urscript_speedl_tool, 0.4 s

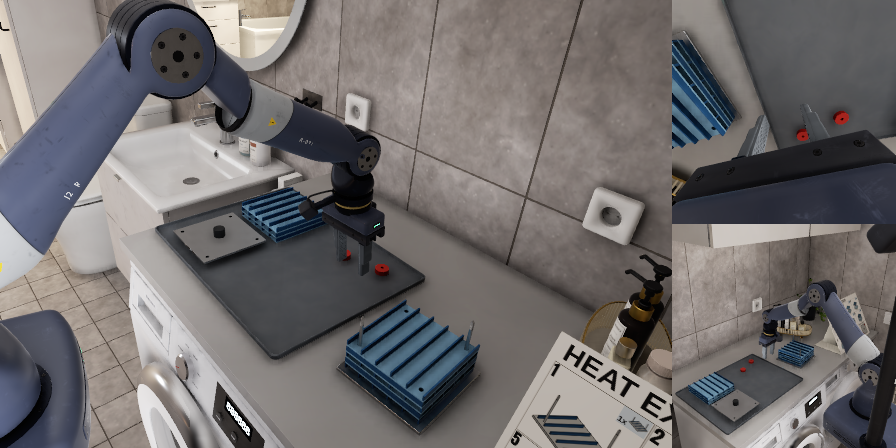R 59 524 748, 7 100 5, -69 1 73, 48. Base. Camera 618, 3 51 86, 100 -5 0

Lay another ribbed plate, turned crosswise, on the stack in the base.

speedl(in_tool([-0.064, 0.236, 0.016, 0.01, -0.14, 0.04]), a=5)
rq_move(144)
set_base([0.000, 0.000, 0.000])
